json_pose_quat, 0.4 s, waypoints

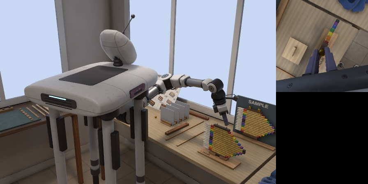R 450 -523 1026, 11 -32 -94, -94 -34 1, 15. Base. Camera -920 -713 1665, 83 45 -33, 48 -88 -1
{"arm": {"position": [0.450, -0.523, 1.026], "rotation": [0.103, 0.808, -0.563, 0.141], "gripper": 0.015}, "base": [0.000, 0.000, 0.000]}

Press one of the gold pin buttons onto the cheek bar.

{"arm": {"position": [0.452, -0.528, 1.016], "rotation": [0.101, 0.809, -0.560, 0.144], "gripper": 0.000}}
